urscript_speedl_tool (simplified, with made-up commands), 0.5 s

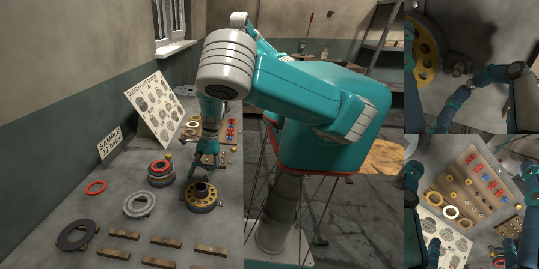R 163 214 993, 0 100 0, -12 0 -99, 126, tips 0 -72 123, 71 0 123, 0 71 123, -71 0 123. L 12 462 540, -11 98 -14, -76 1 65, 8, tips 0 11 110, 80 0 120, 0 -11 110, -80 0 120. Camera 1366, 0 51 86, 100 -1 0

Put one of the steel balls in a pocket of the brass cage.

right: speedl(in_tool([0.000, 0.000, 0.000, 0.00, 0.00, 0.00]), a=5)
right: rq_move(0)
right: set_thumb([0.000, 0.000, 0.000])
right: set_index([0.000, 0.000, 0.000])
right: set_middle([0.000, 0.000, 0.000])
right: set_ring([0.000, 0.000, 0.000])
left: speedl(in_tool([0.089, -0.060, 0.028, 0.00, 0.17, -0.02]), a=5)
left: rq_move(255)
left: set_thumb([0.000, 0.000, 0.000])
left: set_index([0.000, 0.000, 0.000])
left: set_middle([0.000, 0.000, 0.000])
left: set_ring([0.000, 0.000, 0.000])
